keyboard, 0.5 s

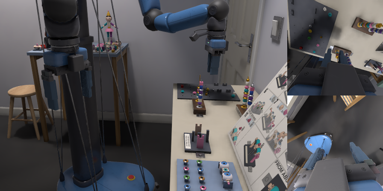R -186 235 603, 0 100 0, -61 0 -80, 94. L 267 263 962, 0 100 0, 5 0 -100, 26. Base. Camera 403, 0 36 93, 100 1 0

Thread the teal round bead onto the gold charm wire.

L> d83 f63 w37 q26
